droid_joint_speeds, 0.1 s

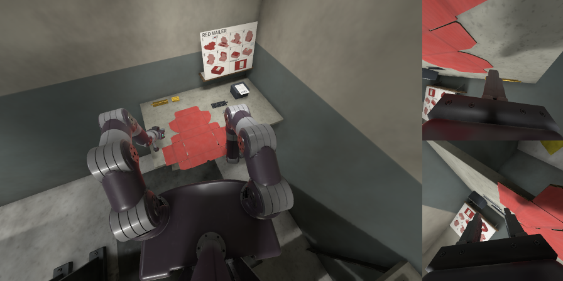R joints -5 64 36 100 21 -86 -48, 491 -231 67, 88 -28 -39, -13 64 -76, 50. L joints 14 56 34 77 -39 -37 12, 594 238 63, 71 -21 -67, 27 96 -2, 0. Torso joints 788. Base. Camera 10 -9 851, 50 -7 -86, -14 -99 0

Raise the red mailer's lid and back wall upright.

[0.31, 0.40, 0.27, -0.20, -0.41, -0.95, -0.82, 0.47, 0.28, 0.62, -0.55, -0.45, -1.60, -0.28, 0.66, 1.00, 0.000, 0.000, 0.000, 0.00]
